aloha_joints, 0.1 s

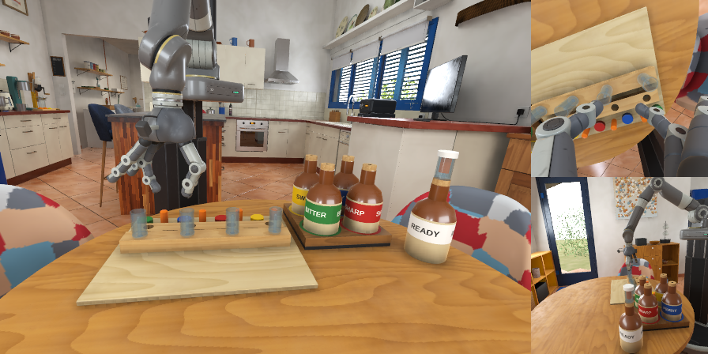R joints 44 49 -3 103 -6 33 98, 430 -389 164, -2 0 -100, -90 -44 2, 55, tips 0 -40 176, 30 125 157, 0 38 178, -30 125 157. Torso joints 887. Camera 936 -707 348, -58 77 -26, 79 61 5
[0.764, 0.863, -0.047, 1.789, -0.109, 0.580, 1.710, 0.36, 0.000, -0.040, 0.176, 0.030, 0.125, 0.157, 0.000, 0.038, 0.178, -0.030, 0.125, 0.157, 0.887]

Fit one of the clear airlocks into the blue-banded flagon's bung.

[0.842, 0.906, -0.056, 1.753, -0.106, 0.569, 1.649, 0.36, 0.000, -0.041, 0.176, 0.030, 0.124, 0.157, 0.000, 0.038, 0.178, -0.030, 0.125, 0.157, 0.887]
